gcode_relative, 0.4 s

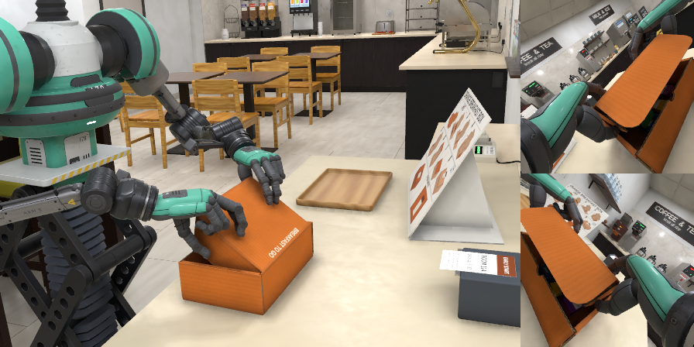R 480 -155 117, 40 30 -87, 70 51 50, 55, tips 15 12 125, 24 82 125, 6 82 125, -9 41 66, -21 39 59. L 471 40 117, 42 -29 -86, -70 50 -51, 53, tips 14 -13 124, 24 -84 125, 6 -78 125, -10 -41 64, -21 -39 59. Base. Camera 943 -921 495, -43 86 -28, 90 43 -5

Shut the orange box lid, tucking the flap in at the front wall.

T1 G91 G1 X9.0 Y2.5 Z0.4 A-4.6 B3.8 C11.8 S89.5
T1 M100 (thumb) -0.6 -22.1 -1.1
T1 M100 (index) 0.0 15.7 0.1
T1 M100 (middle) 0.0 15.3 0.0
T2 G91 G1 X-0.8 Y9.6 Z10.3 A0.0 B0.0 C0.5 S55.4
T2 M100 (thumb) -1.8 3.7 -0.1
T2 M100 (index) 0.3 -4.9 -0.1
T2 M100 (middle) 0.0 -1.6 0.0
